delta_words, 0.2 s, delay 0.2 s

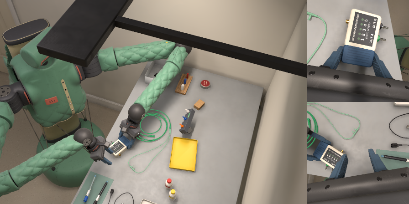R -198 1515 809, 51 86 -2, -4 0 -100, 52. L -135 1607 953, -32 89 -32, -71 0 71, 69. Camera 1630, 1 79 61, 100 -1 0

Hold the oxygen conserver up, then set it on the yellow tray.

L right 22 up 57 near 17 tipright 1 close 10
